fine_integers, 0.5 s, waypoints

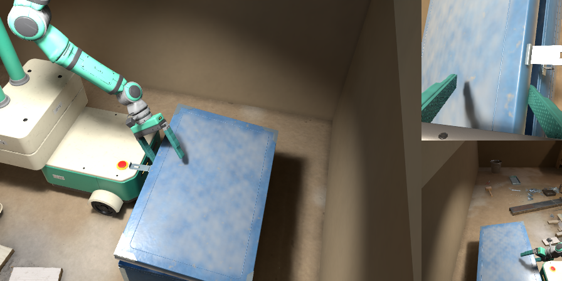R 271 -121 349, 57 -32 -76, -81 -2 -59, 116. Camera 665 -987 1503, -17 64 -75, 97 26 0
27084,-12082,34886,-18680,20335,-9676,11621

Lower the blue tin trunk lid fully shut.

25697,-12086,31678,-18704,20281,-9402,11559
